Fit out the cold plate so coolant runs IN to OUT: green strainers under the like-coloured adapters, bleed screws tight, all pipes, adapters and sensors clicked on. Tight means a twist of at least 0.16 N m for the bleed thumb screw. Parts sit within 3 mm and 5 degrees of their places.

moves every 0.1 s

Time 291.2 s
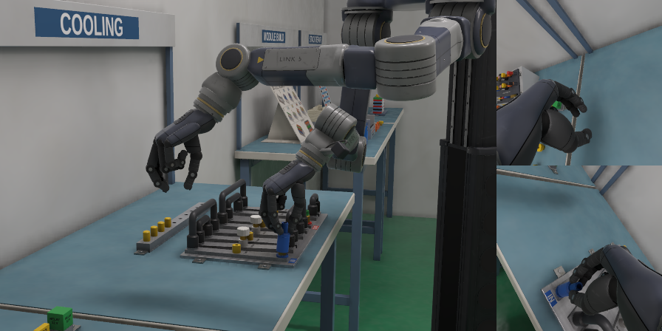C511 R518599579499600499403499475008t515534624i524556626m506559626r490541564l479540558e562573660 L468569545500600500597500524026t515474624i524433626m507432626r491460565l478462559e562516511

R505517504t503518494i498489496m499489495r500500497
R506519505t503518494i497489496r500500497l500500498
R506519504t503517494r500500497l500500498
R505515504
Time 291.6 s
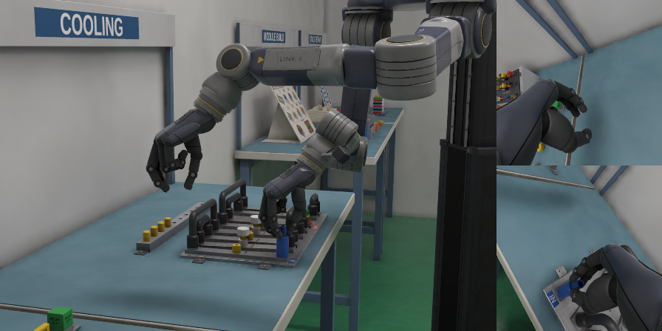C511 R518601579498600498403497476007t513536623i524557626m505560626r490540560l479540555e562573661 L468569545500600500597500524026t515474624i524433626m507432626r491460565l478462559e562516511

R504510504r500501497l500501498
R503505503
R502500502r500501498l500501498
R501495502
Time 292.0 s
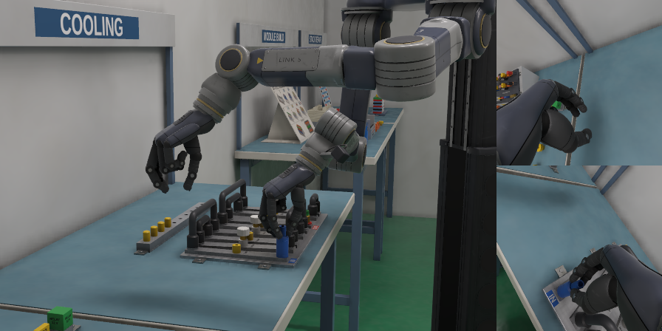C511 R518600579499600499403499475007t514536623i524557626m505560626r490541558l479541553e562573660 L468569545500600500597500524026t515474624i524433626m507432626r491460565l478462559e562516511

R501495502r499501498l500501498
hold
hold
hold
Rt502512496i498491497m500491496r500501500
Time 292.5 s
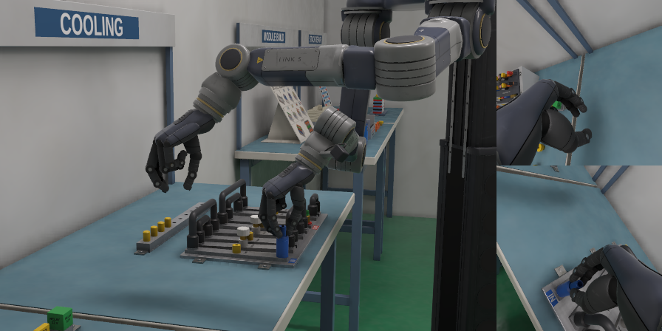C511 R518600579500600500403500475007t514536623i524557626m505560626r490542556l478542551e562573660 L468569545500600500597500524026t515474624i524433626m507432626r491460565l478462559e562516511

R501496501500499500500t500504499i499497499m500497499
Rt500499500i500501500m500501500r500499500
R501495501500501500500t500498500i500502500m500503500r500499500
R501491501t500497500i500504500m500505500
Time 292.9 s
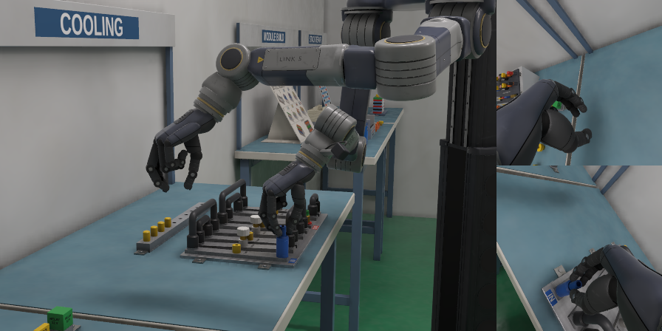C511 R518599579500600500403500475011t514535623i525560626m505562626r490542556l478542551e561573659 L468569545500600500597500524026t515474624i524433626m507432626r491460565l478462559e562516511

R501484501t500496500i500504500m500505500
R501475502t500489500i499513499m500510499r500499502l500499504
R500470502t501490500i499510499m501508499r500499506l500499503
R501473501t501493501r500499505l501498505
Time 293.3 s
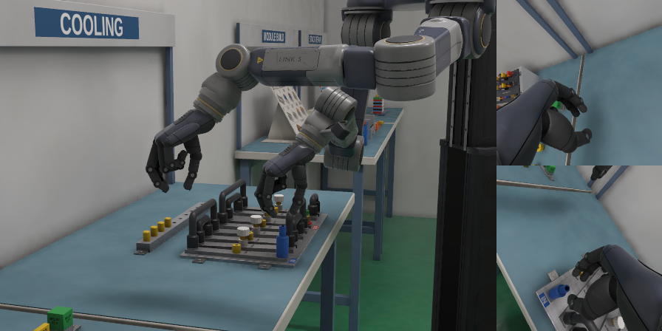C511 R518588580500600500403500476031t514525623i524571625m505571625r490540560l478541554e559572656 L468569545500600500597500524026t515474624i524433626m507432626r491460565l478462559e562516511

R501481501t501497501m501501500l500500503
R501490501r500501504l500500503
Rl500500502
hold
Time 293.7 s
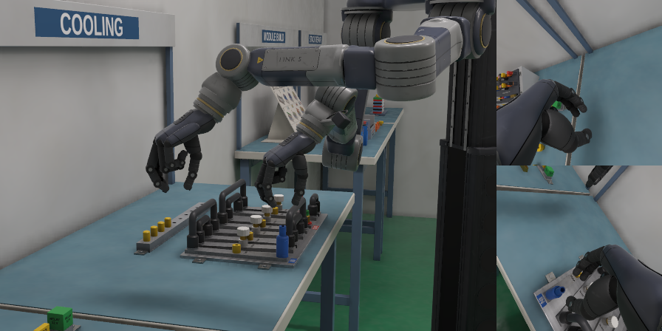C511 R518584580500600500403500475034t515523624i524571625m506571625r490541564l478540558e558571654 L468569545500600500597500524026t515474624i524433626m507432626r491460565l478462559e562516511

Rr500500502l501500501
Rl501500501
Rr500499501 B499500493
Rl500499501 B497500479
B496501464
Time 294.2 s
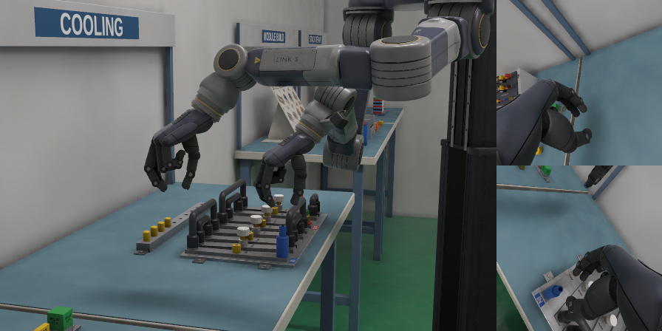C511 R517584582500600500402500478034t515523624i524571625m506571625r490540566l479540559e559571655 L466569548500600500598500522026t515474624i524433626m507432626r491460565l478462559e559516512

B494501452
B493501442
B492501435
B491501430
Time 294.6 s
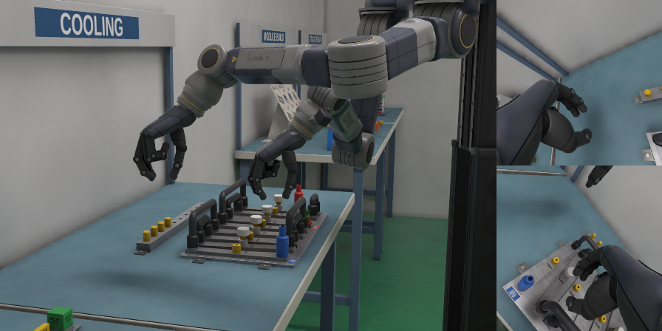C511 R513584598500600500400500495034t515523624i524571625m506571625r490540566l478539559e567571663 L457569574500600500600500505026t515474624i524433626m507432626r491460565l478462559e543516522

B491501428
B492501430
B492501435
B493501443
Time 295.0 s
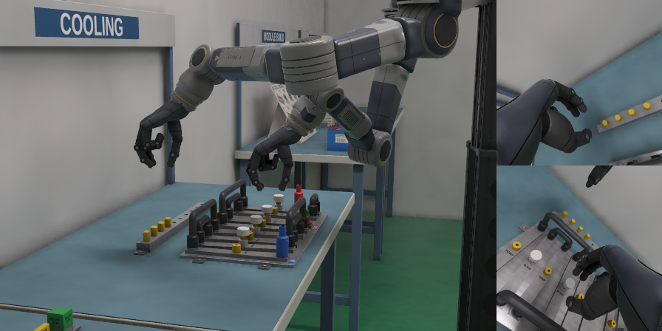C511 R513584619500600500401500516034t515523624i524571625m506571625r490540566l478539559e579571671 L453569607500600500599500483026t515474624i524433626m507432626r491460565l478462559e525516538

R501499500500500501500 B494501453
B496501465
R501500500 B497500479
hold
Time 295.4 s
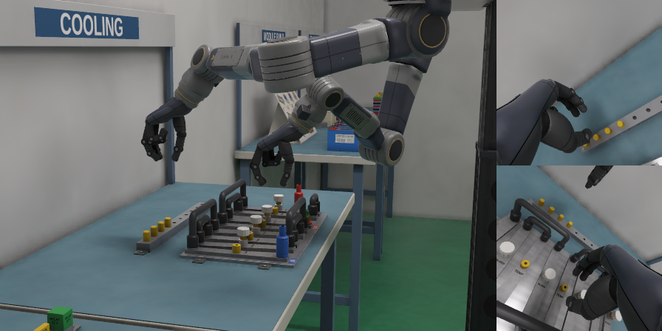C511 R514584630499600500404499527034t515523624i524571625m506571625r490540566l478539559e586571674 L453569625500600500596500472026t515474624i524433626m507432626r491460565l478462559e517516548

hold
hold
hold
hold
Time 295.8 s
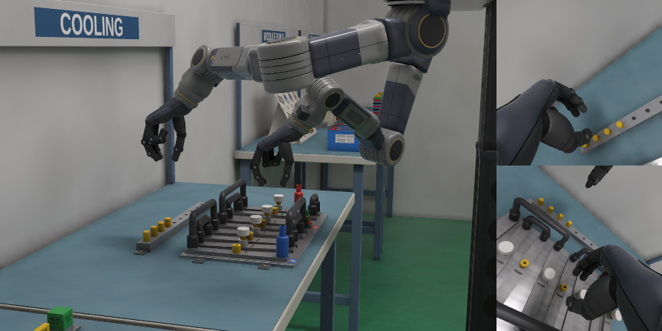C511 R514584630499600500404499527034t515523624i524571625m506571625r490540566l478539559e586571674 L453569625500600500596500472026t515474624i524433626m507432626r491460565l478462559e518516548

R504499511500498500500
R508500523500496500500
R511501537500493500500
R514502547500491500500
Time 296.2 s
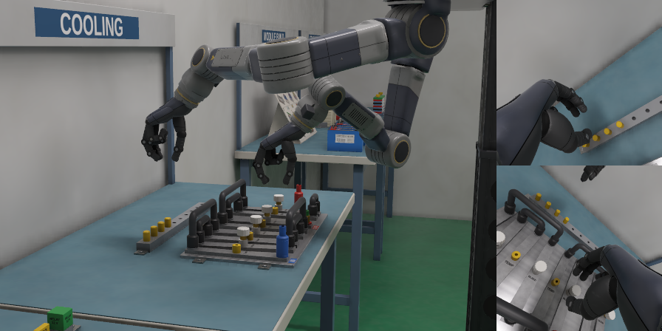C511 R516584636499600500403499523034t515523624i524571625m506571625r490540566l478539559e593573679 L453569625500600500596500472026t515474624i524433626m507432626r491460565l478462559e518516548

R515503551500490500500
R515503551500490500500
R515504551500490500500
R515506551500490500500
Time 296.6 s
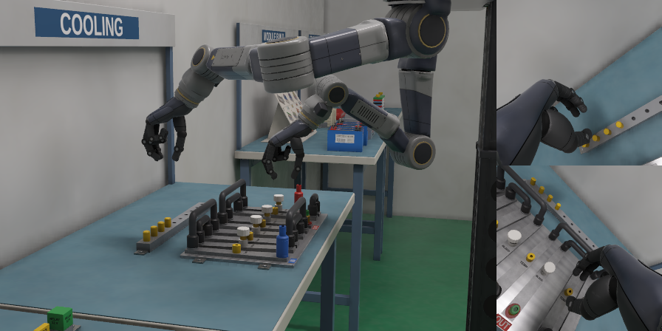C511 R523586661500600500400500506034t515523624i524571625m506571625r490540566l478539559e611575686 L453569625500600500596500472026t515474624i524433626m507432626r491460565l478462559e518516548

R515507551500490500500
R515508551500490500500
R515510550500490500500
R514511549500490500500
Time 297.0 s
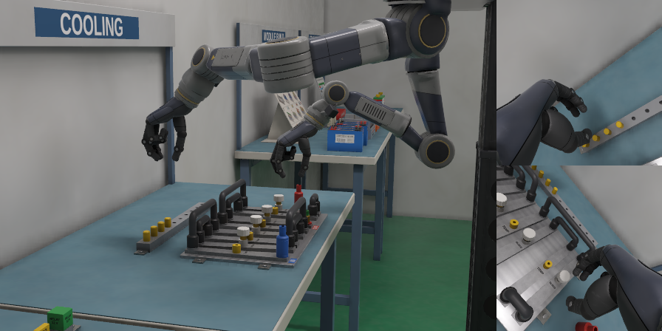C511 R529590684500600499400500491034t515523624i524571625m506571625r490540566l478539559e623574683 L453569625500600500596500472026t515474624i524433626m507432626r491460565l478462559e518516548

R514513548501489500500
R513514546501490500500
R511513535500492500500
R507510523500495500500
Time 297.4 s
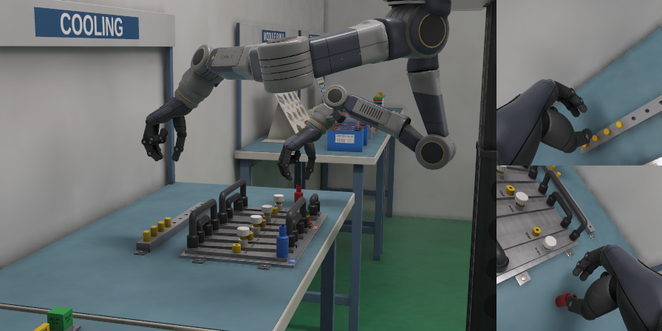C511 R534596703500600499403499478034t515523624i524571625m506571625r490540566l478539559e622574680 L453569625500600500596500472026t515474624i524433626m507432626r491460565l478462559e518516548

R504506512501497500500
hold
R501500500500500500500
R501499499
R501500500
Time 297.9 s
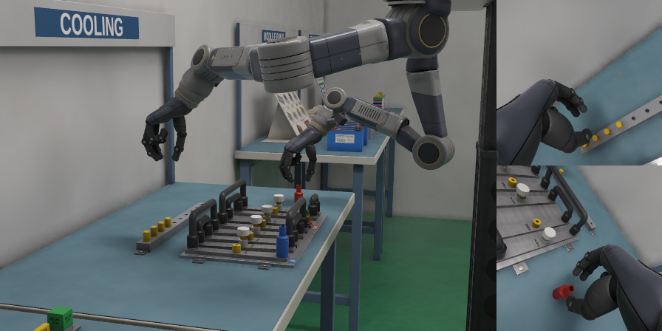C511 R535597706500600500403499475034t515523624i524571625m506571625r490540566l478539559e621574680 L453569625500600500596500472026t515474624i524433626m507432626r491460565l478462559e518516548

R501507500
R500514501
R500518501
R501518500
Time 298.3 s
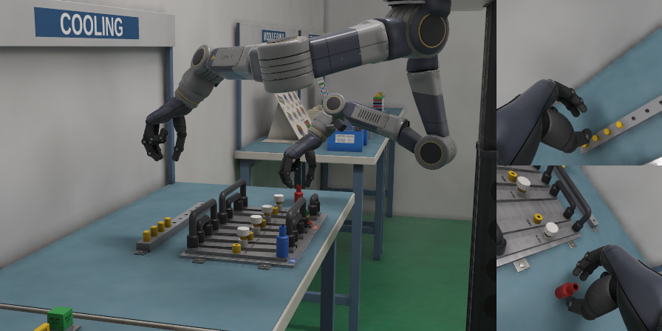C511 R535603706500600500403500475034t515523624i524571625m506571625r490540566l478539559e623574679 L453569625500600500596500472026t515474624i524433626m507432626r491460565l478462559e518516548

R501517499
R501515500
R501509500
hold
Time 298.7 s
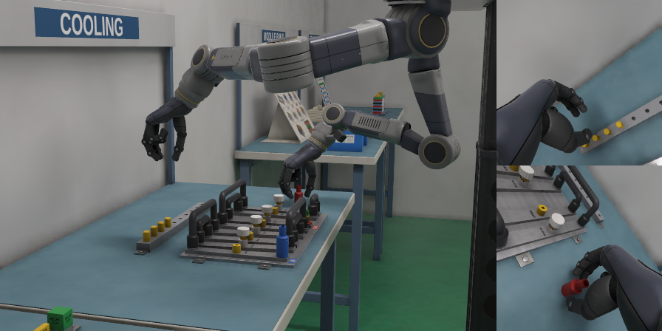C511 R535609706500600500403500475034t515523624i524571625m506571625r490540566l478539559e625574679 L453569625500600500596500472026t515474624i524433626m507432626r491460565l478462559e518516548

hold
hold
hold
Rt500504500i500497500m500496500 L498503492t500499500i500501500m499501500
R501500500500499500500t500505500i500496500m500495500 L494508483
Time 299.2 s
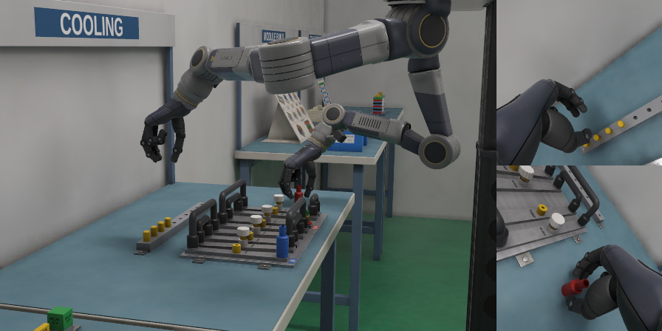C511 R535609706500600500403500475030t515525624i524570625m506569625r490540566l478539559e625574679 L452570623500600500596500472025t515474624i524433626m506433625r491460565l478462559e518516548

R501500500500500500500t500505500i500496500m500495500 L491519475t500499500m500501500
Rt500504500i500496500m500495500 L489530471
R501499500t500504500i500496500m500495500 L489537471e510516492
Rt500504500i500496500m500495500 L491540475e509516495
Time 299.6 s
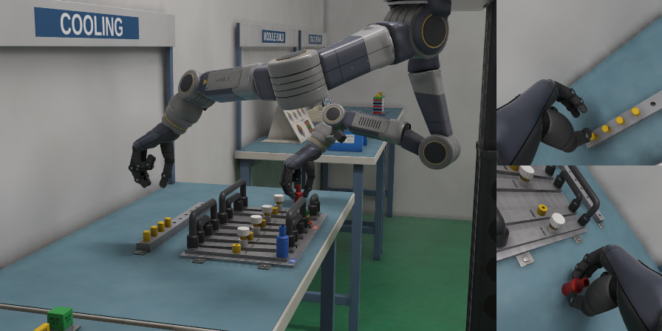C511 R535609706500600500403500475021t515529625i524565625m506564626r490540566l478539559e625574679 L448582612500600500596500472024t515473624i524434626m507434625r491460565l478462559e522522543

Rt500499500i500496500m500499500 L493542479500499500500e508518499
Ri500496500 L494540482e506518503
Rt500506499i500499500m500497499 L496532487e505515504
R501498500t501514497i499498499m500494498r500500498l501500498 L498522493e503510504
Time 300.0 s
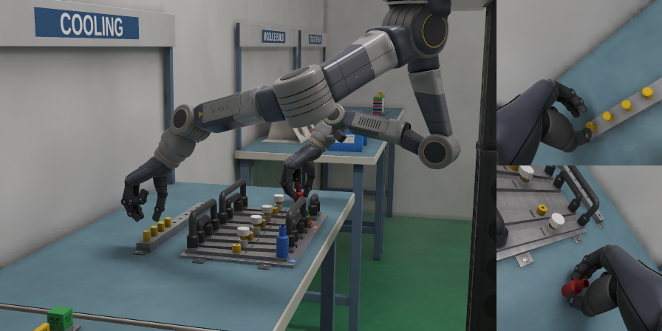C511 R535609706500600500403500475019t515529625i524563626m506563626r490540566l478539559e625574679 L445600604500600500596500473024t515473624i524434626m507434625r491460565l478462559e525529544

R501491499500502500500t501515496r500500497 L500510497
R501481496500503500500t501512496i499496498m500493497r500500497l501501497
R501473485500506500500i499494498m500492497r500500497
R501470473500509500500t500511497i499493498r500500497l501500498
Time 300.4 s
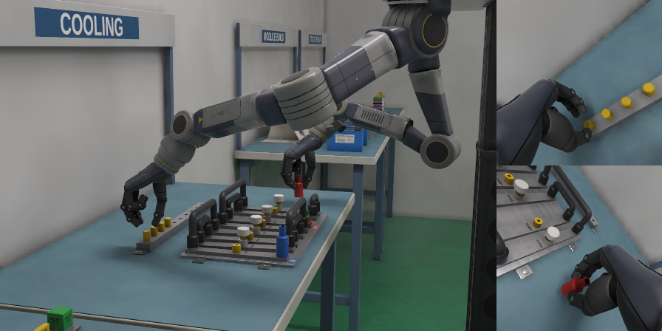C511 R535600701500600500402500482017t516531624i523564625m506563626r490540562l479540556e626574679 L444602603500600500596500473024t515473624i524434626m507434625r491460565l478462559e526530544

R502473462500510500500t500512497r500500497l500500498
R502479456500510500500t500514496m499491496r500500497l500500498
R501485454500510500500t501517495i499493498l500500498
R501489453500510500500r500501497l500501498
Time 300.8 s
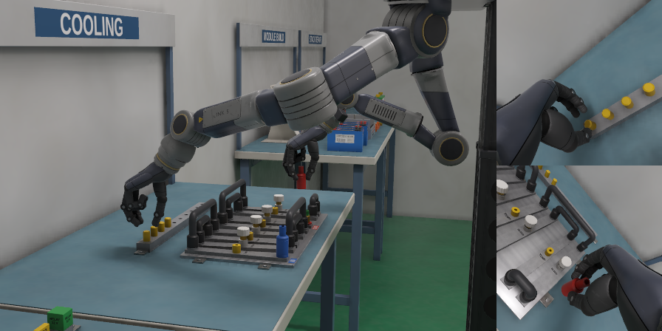C511 R535591682500600500400500497017t516531624i523563625m506562625r490540559l479540553e631572682 L445602603500600500596500473024t515473624i524434626m507434625r491460565l478462559e526530544

R501492452500511500500l500501498
R501494452499511500500
R501498452499511500500
R501501452500510500500r499501499l500501499
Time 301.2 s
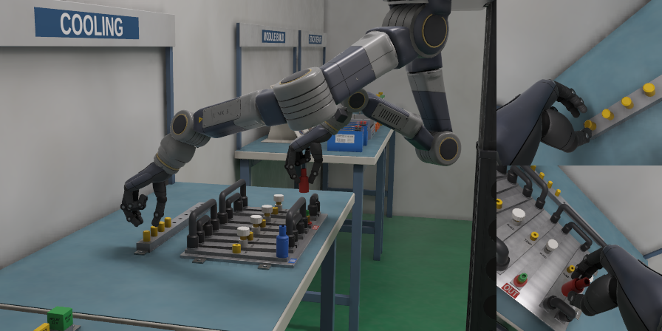C511 R535590660500600500401500513017t516531624i523563625m505562625r490541557l479541552e626574687 L444602603500600500596500473024t515473624i524434626m507434625r491460565l478462559e526530544

R501504454500510500500
R501507457499510500500
R501510469499508500500t500516495r500502499
R501511482500505500500
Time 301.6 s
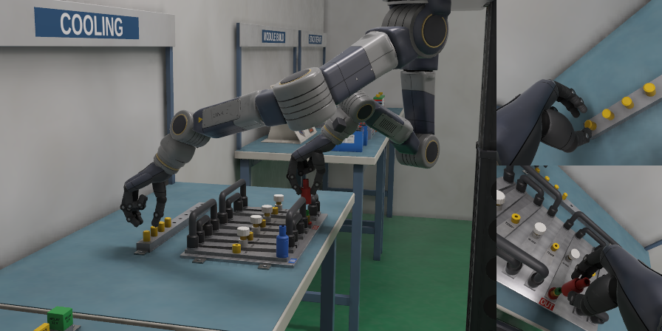C511 R535593644500600500403500526017t515531624i523563625m505562625r490543556l478542551e613575688 L444602603500600500596500473024t515473624i524434626m507434625r491460565l478462559e526530544

R501507493
R502502499499501500500
hold
R501499501
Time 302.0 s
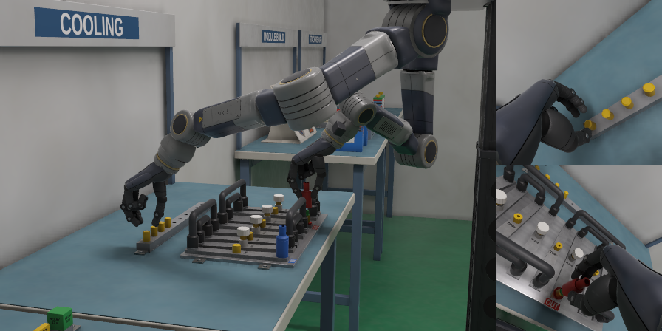C511 R535594643500600500404500527017t515531624i523563625m505562625r490543556l478542551e612575687 L444602603500600500596500473024t515473624i524434626m507434625r491460565l478462559e526530544

hold
hold
L501499501
L501499502
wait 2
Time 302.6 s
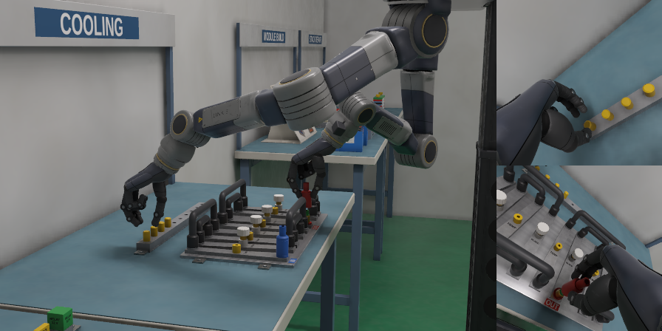C511 R535594643500600500404500527017t515531624i523563625m505562625r490543556l478542551e611575687 L444602604500600500596500473024t515473624i524434626m507434625r491460565l478462559e526530544

hold
R502501500
R502503500501500500500
R502504500
R501504500
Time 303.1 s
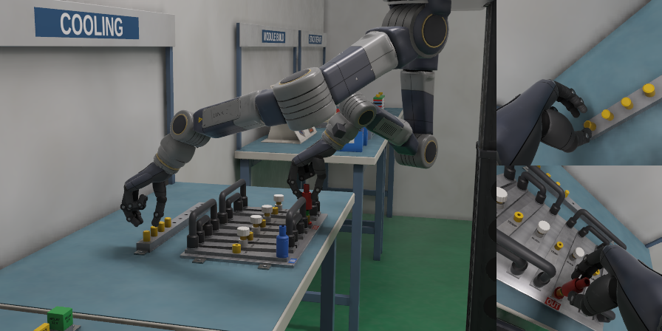C511 R535596643500600501404500527017t515531624i523563625m505562625r490543556l478542551e612575687 L444602604500600500596500473024t515473624i524434626m507434625r491460565l478462559e526530544

R501506501
R501509501
R501510501
R501509501
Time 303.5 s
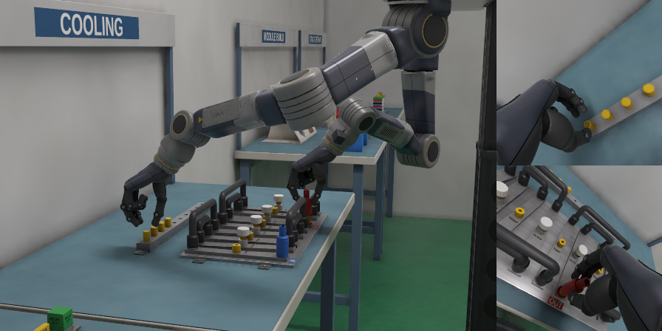C511 R535599643500600501404500527017t515531624i523563625m505562625r490543556l478542551e613575688 L444602604500600500596500473024t515473624i524434626m507434625r491460565l478462559e526530544

R501506501
hold
hold
R501499500500499500500t500512497i499495499m500493498
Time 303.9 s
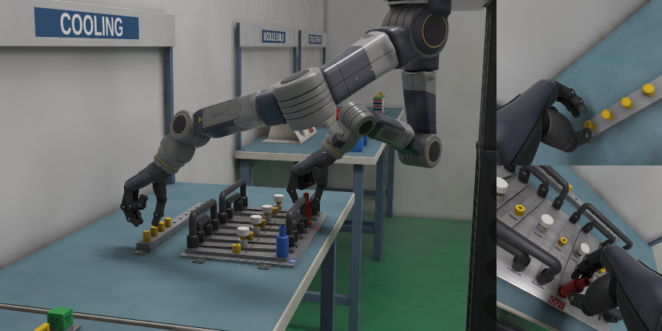C511 R535601643500600501404500527017t515531624i523563625m505562625r490543556l478542551e614575688 L444602604500600500596500473024t515473624i524434626m507434625r491460565l478462559e526530544

Rt500504499i500498499m500498499
Rt500499500i500501500m500501500
Rt500498500i500502500m500502500
R502496501t500497500i500503500m500503500
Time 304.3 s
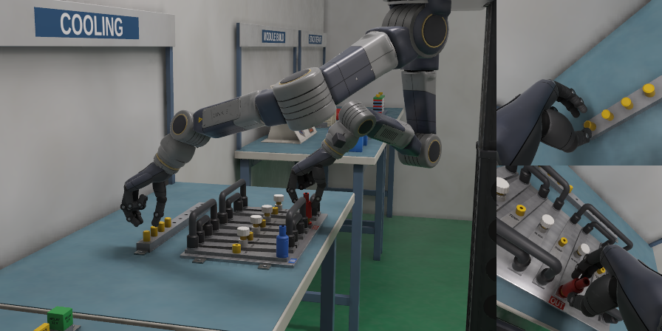C511 R535601643500600501404500526021t515528624i523565625m505564626r490543556l478542551e614575688 L444602604500600500596500473024t515473624i524434626m507434625r491460565l478462559e526530544

R502492501t500497500i500503500m500503500
R502490501
R502491502m500503500r500499502l500499501
R502494502r500497503l501497503
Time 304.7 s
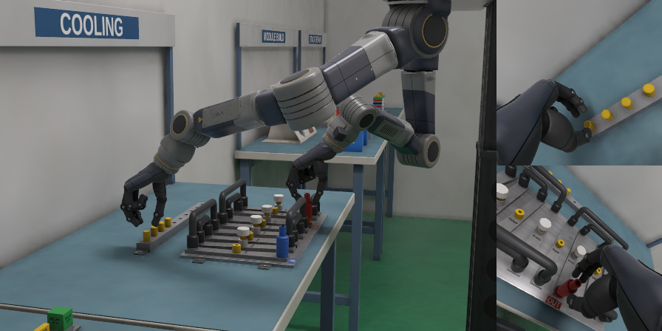C511 R536597643500600501403500526026t515526624i523567625m506568626r490542557l478541551e613575688 L444602604500600500596500473024t515473624i524434626m507434625r491460565l478462559e526530544

Rr500499505l500499504
Rm501500500r500499503l500499503
Ri500501500r500499506l501500505
R501500500t500504500i500497500m501495500r500499506l501499505 L502500500
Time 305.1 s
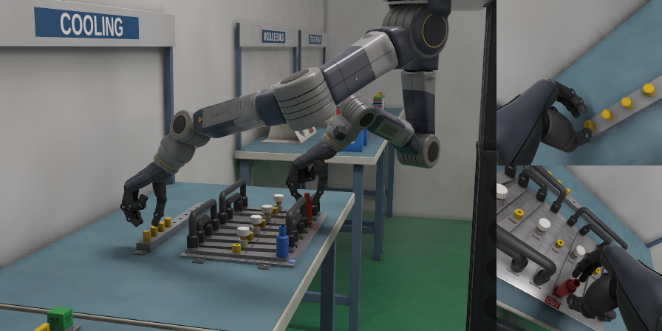C511 R536597643500600501404500526027t515526624i524568625m506568626r490540563l479539557e613575688 L444602604500600500596500473024t515473624i524434626m507434625r491460565l478462559e526530544

R501500498499500501500t500505500i500496500m500494500 L503505500
R501499496t500505500m500494500 L504511500
Rt500504500i500496500m500494500 L504514500
R500500500500501500500t500504500i500496500m500494500 L502513501
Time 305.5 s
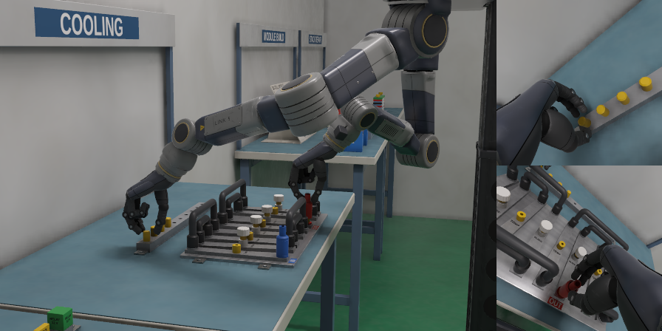C511 R536597642499600500404499526014t515532624i524563625m507560626r490540566l479539560e613575688 L445607603500600500596500473024t515473624i524434626m507434625r491460565l478462559e527533545

Rt500504500i500496500m500494499 L501507501
Rt500504500i500496500m500494499
Rt500505500i500496500m500494500
R502500501t500501500i500496500
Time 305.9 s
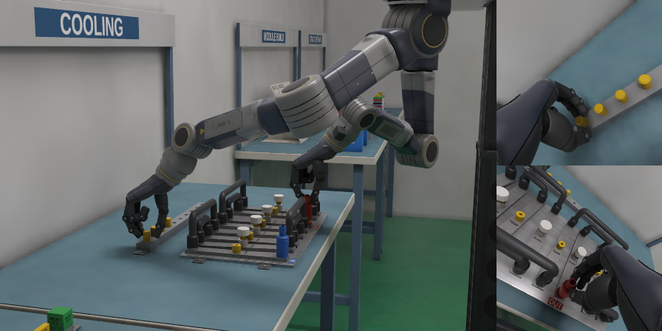C511 R535597642499600500404499527005t515536625i524558625m507553626r490540566l479539560e612575688 L445608603500600500596500473024t515473624i524434626m507434625r491460565l478462559e527534545

R503504502t500503499i500499500m500500499
R503510503t500508497i499497499m499499498r500500498l500500499
R503514503i499498499r500500497l500500498
R505517503t501506498l501500497
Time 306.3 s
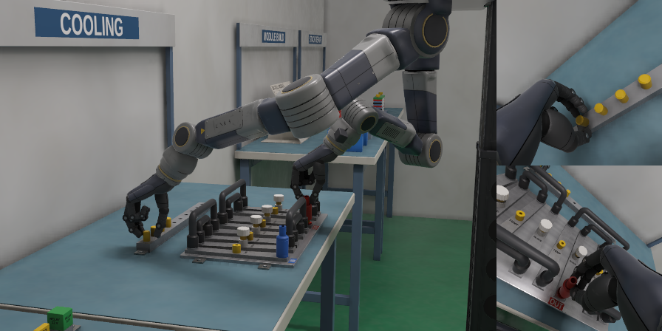C511 R536598642498600499404498527003t515538623i524560626m506552624r490540564l478539558e615575688 L446608603500600500596500473024t515473624i524434626m507434625r491460565l478462559e527534546

R506521503r500500497l501501498
R506524503r500501498l500501498
R506525503
R505523503
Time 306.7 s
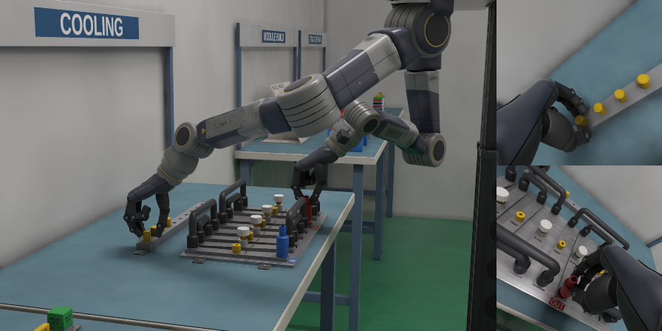C511 R536599642495600498404496527003t514539623i524561626m506552624r490541562l478540556e616575689 L446608603500600500596500473024t515473624i524434626m507434625r491460565l478462559e527534546

R504519503
R503513503
R502508503
R501504503
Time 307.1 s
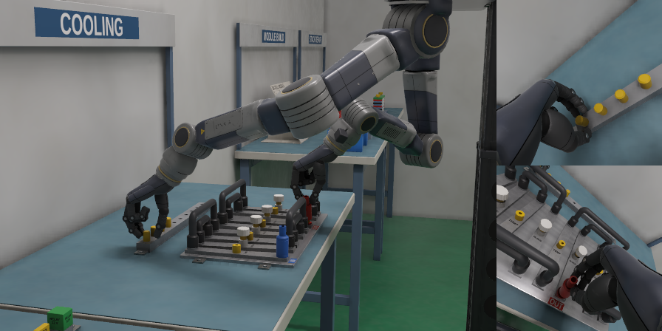C511 R535598642498600499404498527003t515538623i524560626m506552624r490541562l478540556e615575688 L445608603500600500596500473024t515473624i524434626m507434625r491460565l478462559e527534546

R502504503
hold
Rt501505499
hold
